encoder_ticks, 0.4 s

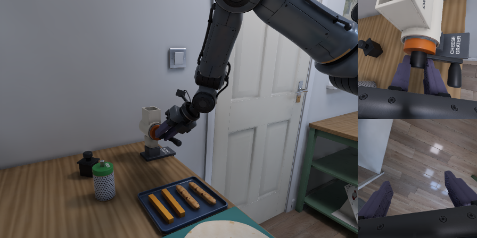R joints 134 16 -92 115 -67 41 -35, 317 38 321, -3 16 -99, 83 -55 -12, 94. L joints 5 124 -45 122 -31 -35 -57, 344 675 119, 39 62 -68, 35 -79 -51, 27. Torso joints 487. Base. Camera -437 716 420, 95 -12 -30, -12 -99 1
3574,2227,999,3357,1290,2517,1650,94,2110,3457,1532,3440,1690,1649,1394,27,487,0,0,2048

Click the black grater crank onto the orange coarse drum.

3574,2227,999,3356,1290,2517,1649,94,2120,3467,1503,3444,1732,1654,1370,42,487,0,0,2048
